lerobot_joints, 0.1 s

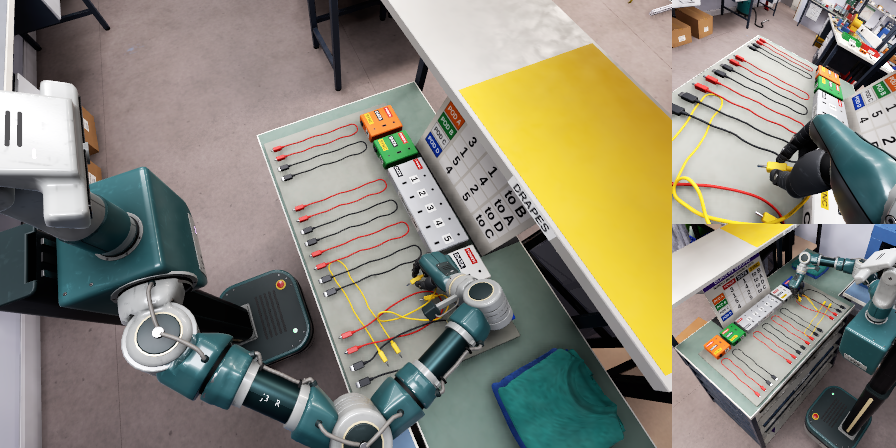R joints 69 47 -71 71 116 -82 -64, 550 -188 927, -21 6 -98, 7 100 5, 2, tips 16 33 125, 16 56 126, 7 45 63, -10 43 56, -22 41 51. Torso joints 707. Base. Camera 334 -294 1723, 9 37 -92, 93 -36 -5
{"j1.pos": 69.0, "j2.pos": 47.1, "j3.pos": -71.1, "j4.pos": 71.0, "j5.pos": 116.4, "j6.pos": -81.7, "j7.pos": -63.9, "grip.pos": 2, "thumb_x.pos": 15.9, "thumb_y.pos": 32.9, "thumb_z.pos": 125.2, "index_x.pos": 16.0, "index_y.pos": 55.7, "index_z.pos": 125.9, "middle_x.pos": 6.6, "middle_y.pos": 44.6, "middle_z.pos": 63.3, "ring_x.pos": -10.4, "ring_y.pos": 42.6, "ring_z.pos": 56.3, "little_x.pos": -21.8, "little_y.pos": 41.3, "little_z.pos": 51.2, "t1.pos": 706.6, "forward.pos": 0.0, "left.pos": 0.0, "turn_left.pos": 0.0}

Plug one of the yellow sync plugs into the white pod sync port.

{"j1.pos": 69.7, "j2.pos": 53.5, "j3.pos": -70.2, "j4.pos": 80.4, "j5.pos": 115.1, "j6.pos": -72.3, "j7.pos": -67.4, "grip.pos": 0, "thumb_x.pos": 17.0, "thumb_y.pos": 44.9, "thumb_z.pos": 121.5, "index_x.pos": 18.1, "index_y.pos": 43.6, "index_z.pos": 121.9, "middle_x.pos": 6.6, "middle_y.pos": 44.2, "middle_z.pos": 63.3, "ring_x.pos": -10.6, "ring_y.pos": 43.0, "ring_z.pos": 56.1, "little_x.pos": -21.2, "little_y.pos": 40.8, "little_z.pos": 51.4, "t1.pos": 705.3, "forward.pos": 0.0, "left.pos": 0.1, "turn_left.pos": 0.0}
